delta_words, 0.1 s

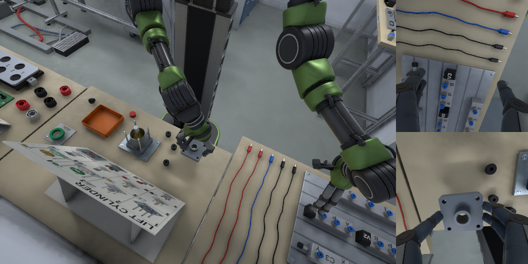R 54 650 374, -1 100 1, -89 -1 45, 68, tips 0 -42 145, 12 43 146, -12 43 147. L 435 586 224, 0 100 0, 36 0 93, 126, tips 0 75 145, 12 -74 147, -12 -74 147. Base. Camera 726, 9 82 56, 99 -10 0

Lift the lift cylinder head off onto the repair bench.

R right 21 down 46 near 5 tipaway 0 close 14t500523495i500479497m500480497 L right 0 B500500500
